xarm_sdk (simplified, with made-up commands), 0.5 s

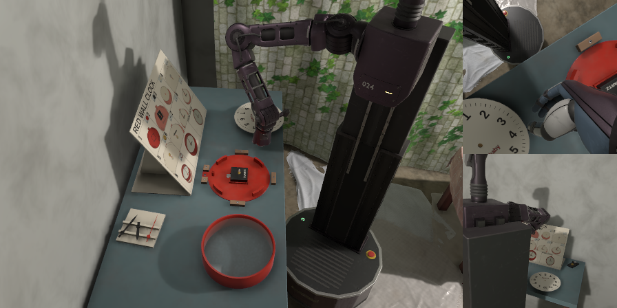R 168 -350 70, -60 -59 -54, 38 38 -84, 14, tips 13 26 104, 20 53 105, 5 53 105, -8 34 55, -18 33 50. Base. Camera 1151 167 1092, -58 -39 -72, -56 83 1
arm.set_servo_cartesian([168.1, -350.0, 70.0, -122.5, -0.3, 134.8])
arm.set_gripper_position(150)
arm.move_thumb(12.7, 25.8, 104.5)
arm.move_index(19.9, 52.6, 105.1)
arm.move_middle(4.8, 52.7, 104.7)
arm.move_ring(-8.1, 33.7, 55.3)
arm.move_little(-17.8, 32.8, 50.1)
base.move(0.0, 0.0, 0.0)

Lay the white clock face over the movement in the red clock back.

arm.set_servo_cartesian([151.3, -351.8, 56.7, -117.0, 0.3, 127.2])
arm.set_gripper_position(151)
arm.move_thumb(12.9, 26.7, 103.9)
arm.move_index(20.1, 52.8, 105.0)
arm.move_middle(5.0, 52.9, 104.6)
arm.move_ring(-8.6, 33.7, 55.3)
arm.move_little(-17.6, 32.7, 49.8)
